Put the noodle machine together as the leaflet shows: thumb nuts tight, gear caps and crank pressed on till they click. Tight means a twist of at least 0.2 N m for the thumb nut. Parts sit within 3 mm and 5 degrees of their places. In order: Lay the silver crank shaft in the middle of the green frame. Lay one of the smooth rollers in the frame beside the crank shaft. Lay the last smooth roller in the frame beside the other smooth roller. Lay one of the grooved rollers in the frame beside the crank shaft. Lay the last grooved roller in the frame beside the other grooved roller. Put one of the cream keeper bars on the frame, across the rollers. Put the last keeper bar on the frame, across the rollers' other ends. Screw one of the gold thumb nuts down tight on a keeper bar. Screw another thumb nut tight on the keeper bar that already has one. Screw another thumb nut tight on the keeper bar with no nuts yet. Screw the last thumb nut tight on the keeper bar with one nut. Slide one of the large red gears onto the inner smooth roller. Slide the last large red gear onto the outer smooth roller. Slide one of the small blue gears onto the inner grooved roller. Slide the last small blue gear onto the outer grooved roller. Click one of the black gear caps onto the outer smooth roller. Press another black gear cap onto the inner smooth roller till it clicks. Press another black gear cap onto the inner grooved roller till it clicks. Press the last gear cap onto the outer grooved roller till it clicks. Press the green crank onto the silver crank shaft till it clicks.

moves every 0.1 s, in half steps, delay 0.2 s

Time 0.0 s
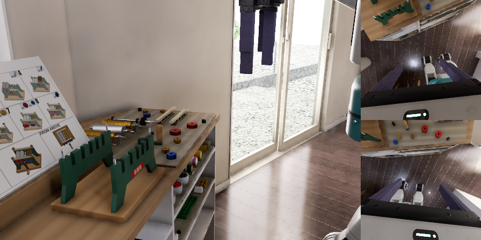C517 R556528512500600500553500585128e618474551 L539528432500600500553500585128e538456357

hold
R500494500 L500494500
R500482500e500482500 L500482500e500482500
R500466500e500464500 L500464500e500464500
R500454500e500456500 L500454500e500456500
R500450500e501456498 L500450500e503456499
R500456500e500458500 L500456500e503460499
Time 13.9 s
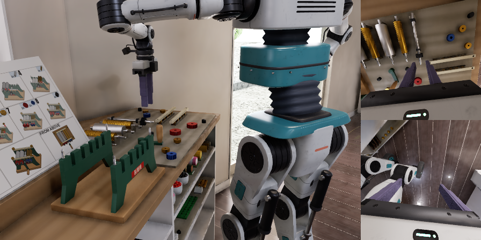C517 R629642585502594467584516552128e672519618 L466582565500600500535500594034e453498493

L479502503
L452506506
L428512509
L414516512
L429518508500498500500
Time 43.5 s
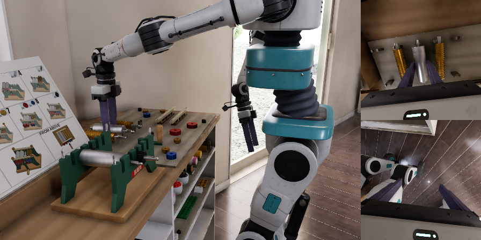C517 R580642595521594474537516591128e596519647 L433599543500600500533500594039e481513488

L505402479515502496500e473456419
L508408452519502493500e479468392
L513422434523502491500e490482380
L515436421524500490500e504488372
L517444415522500489500e516490380
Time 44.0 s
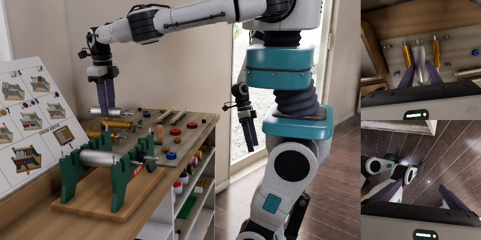C517 R580642595521594474537517591128e596519647 L434579538503600509534491594039e476504471

L517452410521502490500e524490386
L516456409520502492500
L515460406520500492500
L516464405519500493500
L515470404518500495500
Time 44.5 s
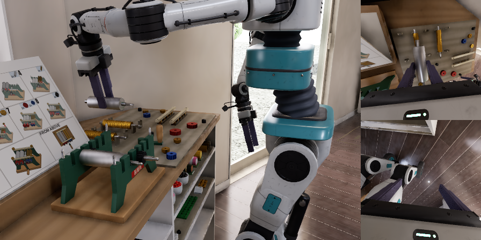C517 R580642595521594474537516591128e596519648 L439565511512594531533467589039e483502433

L515474404518500495500
L514478401517500497500
L512482400514500497500
L512486400513500499500
L511490399513500499500
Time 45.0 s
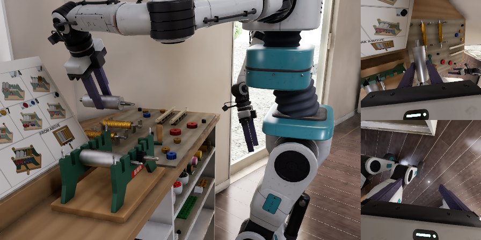C517 R580642595521594474537516591128e596519648 L442559487515588545531453582039e494500415

L512496397512500501500
L511502399510498500500
L511506399510498500500
L510508400509500501500
L511512399507500500500
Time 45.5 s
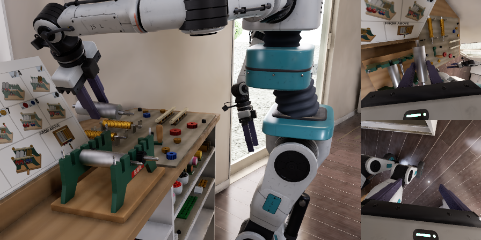C517 R580642595521594474537516591128e596519648 L445558459516582555530443576039e507496403

L509516405507500500500
L507514425506500502500
L506508451503500499500
L504502473
L502500489
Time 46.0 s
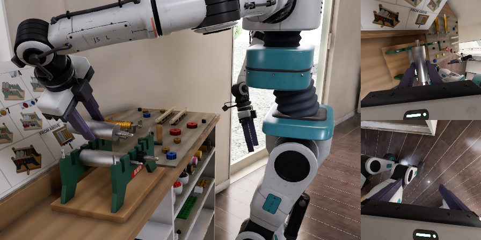C517 R580642595521594474537516591128e596519648 L447562432515577562531437571039e510496401

L501498496502500501500
hold
hold
hold
hold
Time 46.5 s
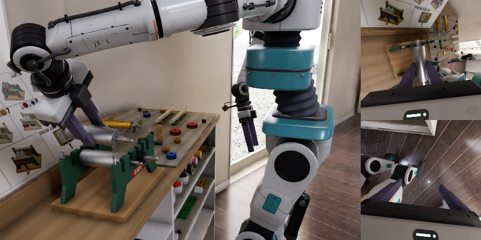C517 R580642595521594474537516591128e596519648 L448563429515577562531436571039e510496401

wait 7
L500508500
L500520500503500499500
L500526500
L500528500
L502524501e489502505
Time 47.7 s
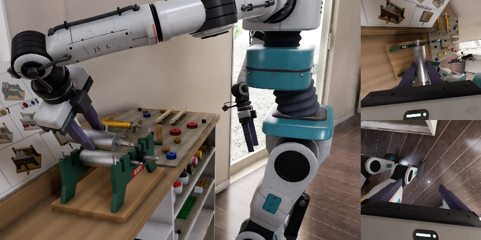C517 R580642595521594474537516591128e596519648 L447566429515576563530436570039e509497401

L502516501
L503508499
L507506497
L504506498498500496500
L501512498497500493500
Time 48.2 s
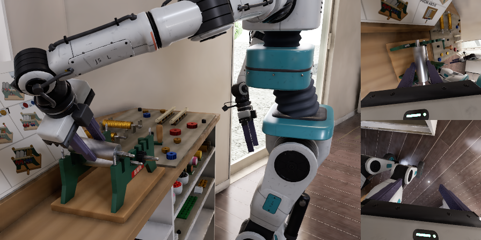C517 R580642595521594474537516591128e596519647 L448572429515576563530436570039e508498403

L500520500498502489500
L499524502496500488500
L499530502
L500532500
L500526500
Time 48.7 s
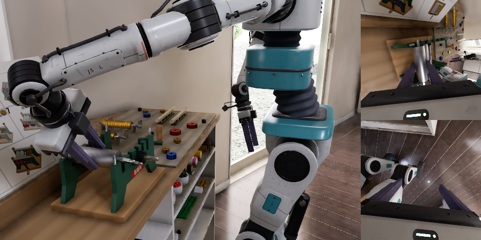C517 R580642595521594474537516591128e596519647 L448577429521577561525436572039e503502407

L500514500
hold
hold
hold
L500500500500500500510
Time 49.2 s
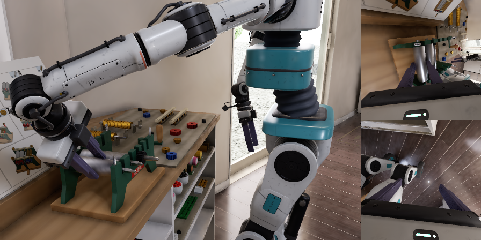C517 R580642595521594474537516591128e596519647 L448583429521577561525436572039e501506409

L500500500500500500505
hold
hold
hold
hold
hold
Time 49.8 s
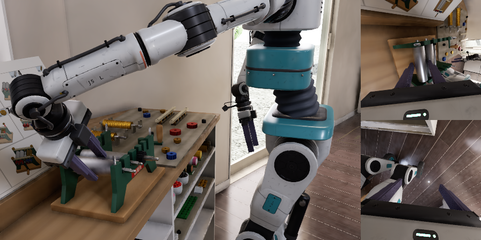C517 R580642595521594474537516591128e596519647 L448583429521577561525436572044e501506410

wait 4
L500502500
hold
L500500500
hold
L499496497
L494480484
L486458474498500499503
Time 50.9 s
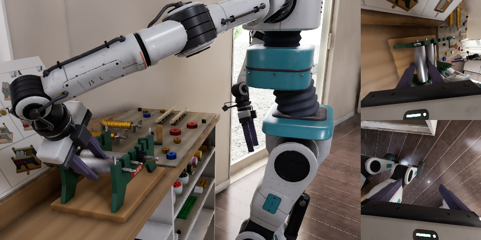C517 R580642595521594474537516591128e596519647 L448583429521577561525436572044e501506410

L477438492490502500500
L469430520482502502500
L471438553481500504500
L474456581485500504500
L478474596488502504500
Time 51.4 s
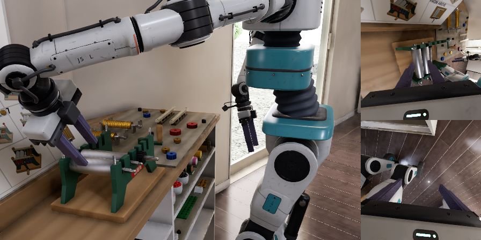C517 R580642595521594474537516591128e596519647 L442569429521582553526443578047e501499408

L481484603488500504500
L486494606488500504500
L487500605488500504500e473498525
L490508604488498504500e470500530
L493512604488498504500e469504535
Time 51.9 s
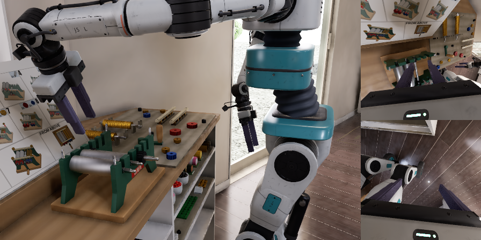C517 R580642595521594474537516591128e596519647 L437563454518589542529454584047e499498410

L494518602488498504500e468508541
L494520602487498505500e461508551
L495524603487496505500
L497528601487496505500
L498530600487498505500
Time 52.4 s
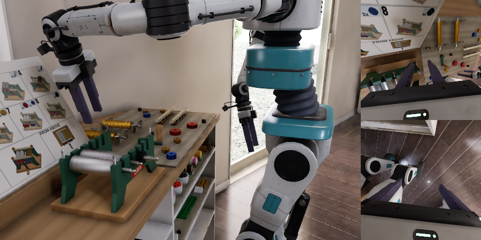C517 R580642595521594474537516591128e596519647 L435568485513595529529468590047e487500425

L498532600486498507500
L499534598486496507500
L502534598486496507500
L502534598486496507500e479506599
L502534598486496507500e485504608
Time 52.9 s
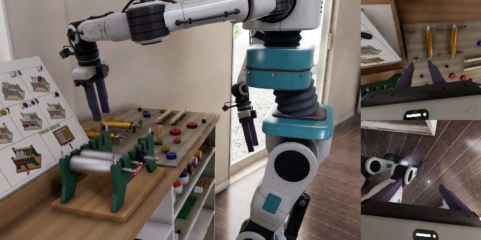C517 R580642595521594475537516591128e596519647 L435576511508598517527482594047e479503443

L502534598486498507500e495508615
L501534595488498507500e504512619
L501526578491498506500
L499516555492500504500
L498508528496500502500
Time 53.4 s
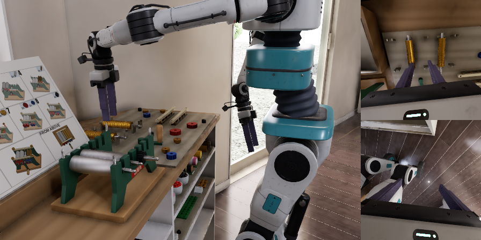C517 R580642595521594474537516591128e596519647 L436585538502600503525496597047e476505474

L499504509
hold
hold
B500500499
B500500489
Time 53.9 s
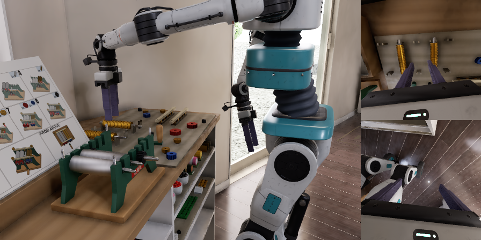C517 R580642595521594474537516591128e596519647 L435588545500600500525500597047e479506486

B500500475
B500500467
B500500472
L500500500 B500500487
hold
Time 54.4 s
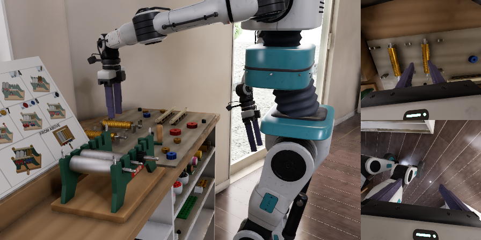C517 R585642596520594473543516589128e604519647 L438588555500600500531500595047e477506492

hold
hold
hold
hold
hold
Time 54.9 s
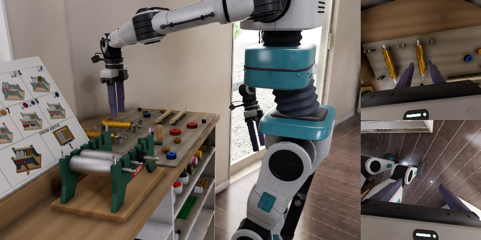C517 R587642596519594473545516588128e607519646 L439588558500600500533500594047e477506495

hold
L500514500
L498530499
L499540502
L497540501
L500534500
L500524500
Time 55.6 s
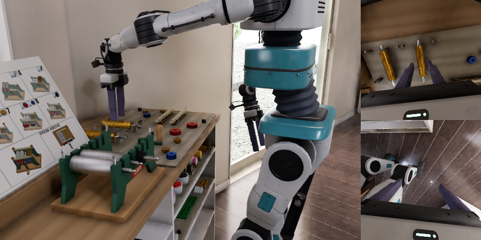C517 R587642596519594473545516588128e607519646 L438593558500600500533500594047e478509497

L500514500
hold
hold
L500498500500500500460
L498500499500500500460
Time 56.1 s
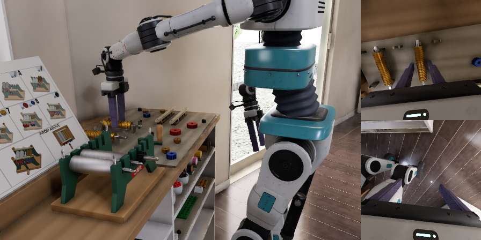C517 R587642596519594473545516588128e607519646 L439599558500600500533500594047e480512499

L500500500500500500460
hold
L500500500500500500472
hold
hold
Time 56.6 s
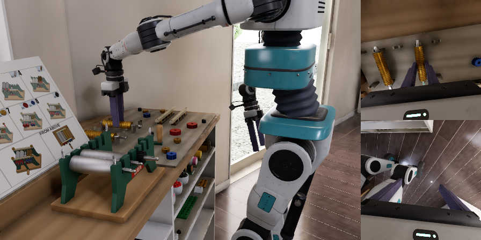C517 R587642596519594473545516588128e607519646 L438599558500600500533500594028e480512499

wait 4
L500476500
L498450499
L500420490499500502500
L504406476496500502500e474450453
L508416450496500502500e470452434
L513434427494500501500e475464416
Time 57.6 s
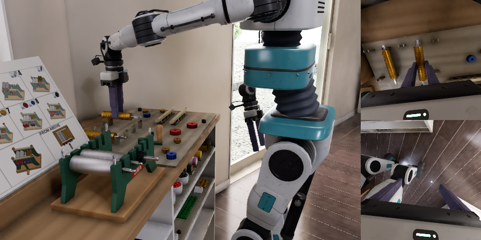C517 R587642596519594473545516588128e607519646 L439585556499600498533502594028e475505492

L517448410494498501500e482472401
L518454406494498501500e489476406
L516460405494500501500e497480408
L516464405494500501500e503476410
L518468401493500503500
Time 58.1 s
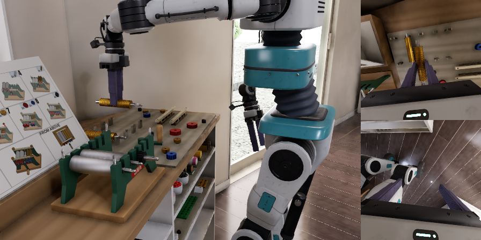C517 R587642596519594473545516588128e607519646 L443571532496600494533507594028e471497466

L518468401492500502500
L518470401492500502500
L518472401492498504500
L518476399491498506500
L518478399489500505500
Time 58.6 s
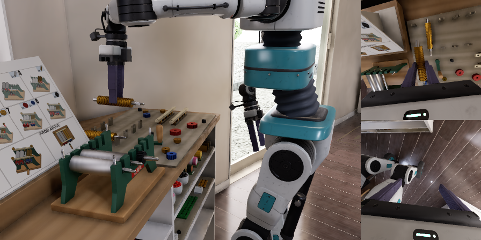C517 R587642596519594473545516588128e607519646 L447564508493599489532513594028e474494447

L518482399489500505500
L518486399488498507500
L518492399488498507500
L518498399488500507500
L518506401488500507500
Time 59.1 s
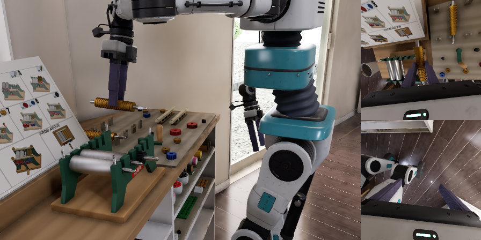C517 R587642596519594473545516588128e607519646 L451560480487597480530524592028e484492425

L518514406489498505500
L515516428491498503500
L509512455493500503500
L506506477
L502502489
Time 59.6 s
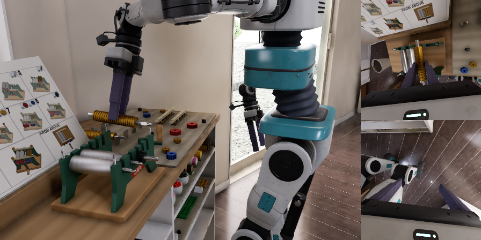C517 R587642596519594473545516588128e607519646 L456564455482594471528534590028e500492408

hold
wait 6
L502496501
hold
hold
hold
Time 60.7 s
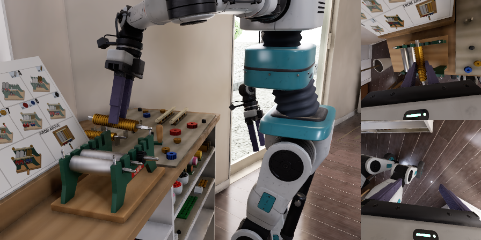C517 R587642596519594473545516588128e607519646 L456565454482594470528534590028e501492407

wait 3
L500506500
L498518499499498502500
L498526499
L500528500
L502524501
L502516501
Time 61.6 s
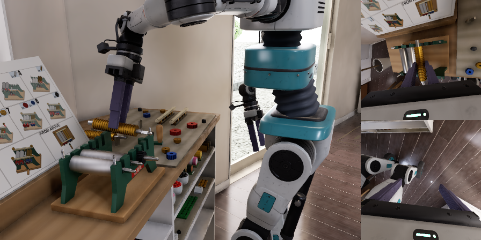C517 R587642596519594473545516588128e607519646 L455569454482594470527534590028e501493408

L504508501
L506504499
L504508498499500497500
L502514501497500493500
L501518503495500489500
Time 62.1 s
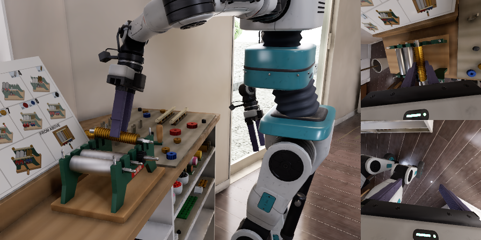C517 R587642596519594473545516588128e607519646 L456574453481594470527534590028e500493408

L499522502495500489500
L499524502497500493500e485502512
L500524500e490498508
L500516500
L500510500
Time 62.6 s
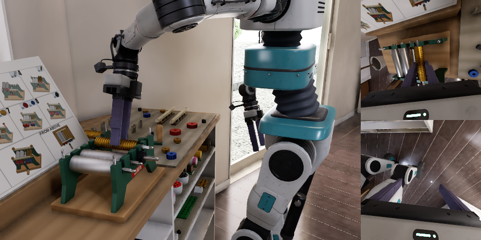C517 R587642596519594473545516588128e607519646 L456581454489594467530535589028e496494412

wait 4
L500498500
L500500500
hold
hold
L498502499500500500510
L499502497500500500505
hold
hold
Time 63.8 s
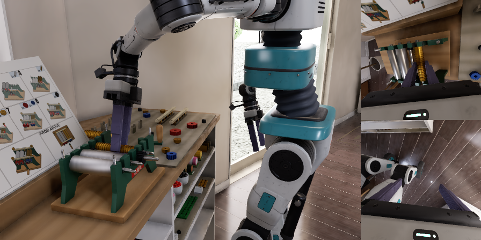C517 R587642596519594473545516588128e607519646 L456583454489594467530535589028e495495412

L500502500
hold
hold
hold
hold
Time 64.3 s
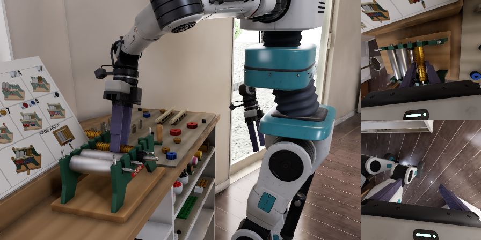C517 R587642596519594473545516588128e607519646 L456583453489594467530535589033e495495412

hold
L503478509
L505452521501500498513
L500434539503500499500
L494430559503500499500
L482442577503500499500
L472460587504500498500
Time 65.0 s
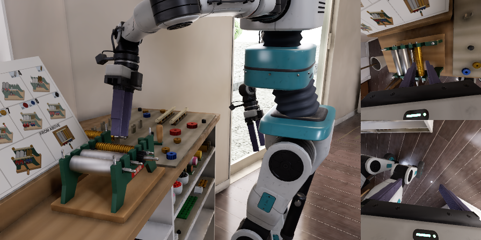C517 R587642596519594473545516588128e607519646 L456572460489594468530534589033e494494413

L467480596504500498500
L463496598507500497500e447496578
L460512598509500497500
L458520595512500496500
L457532592518502495500
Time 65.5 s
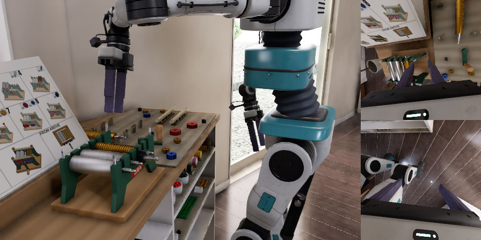C517 R587643596519594473545516588128e607520646 L448565485491596473531529591046e480493431

L457540589519502496500
L458550587519500496500
L456554586521500495500
L457558582519502496500
L460556574517502497500e495526564
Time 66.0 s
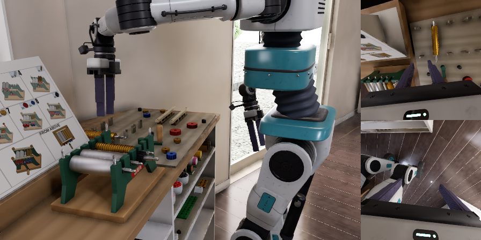C517 R587642596519594473545516588128e607520646 L435577513498599490532511594046e472499455

L468546558513500499500
L478532540507500500500
L488518521504500501500
L494508508
L496504502
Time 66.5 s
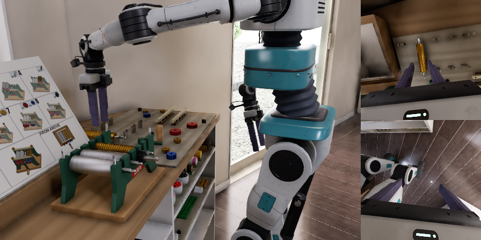C517 R587643596519594473545516588128e607519646 L428587527501600499533501594046e472505468

hold
hold
hold
L500514500
L500530500502500501500
L500538500
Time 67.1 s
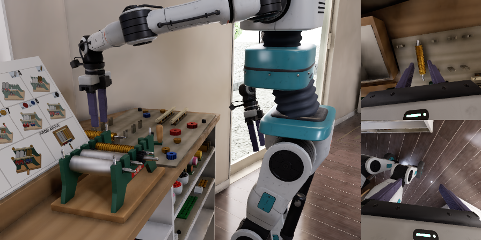C517 R587642596519594473545516588128e607519646 L428588528500600499533500594046e472505469

L498540499
L500534500
L498524499
L500512500
hold
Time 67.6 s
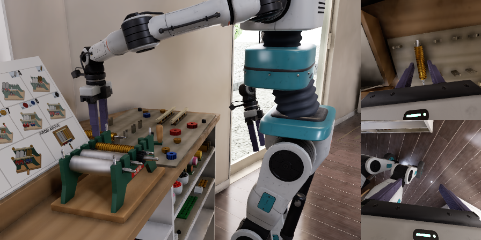C517 R587642596519594473545516588128e607519646 L428597528500600500533500595046e473510471

hold
L500500500500500500460
L500500500500500500460
L500500500500500500460
hold
L500500500500500500472
